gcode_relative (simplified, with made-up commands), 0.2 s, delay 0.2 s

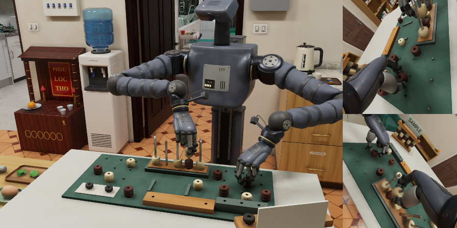R 508 31 102, 0 0 -100, 78 63 0, 25, tips 15 25 124, 24 64 125, 6 65 126, -10 43 56, -22 41 51. L 517 246 36, 0 0 -100, -78 62 0, 25, tips 15 -27 124, 24 -66 126, 6 -67 125, -10 -41 58, -21 -40 53. Base. Camera 1493 432 630, -85 -40 -35, -43 90 -2

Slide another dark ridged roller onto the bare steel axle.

T1 G91 G1 X0.0 Y0.2 Z-3.7 A0.0 B0.0 C0.0 S10.5
T1 M100 (thumb) 0.1 -11.0 2.9
T1 M100 (index) 0.9 3.7 0.3
T1 M100 (middle) 0.1 6.1 2.0
T2 G91 G1 X0.0 Y0.0 Z0.0 A0.0 B0.0 C0.0 S9.7
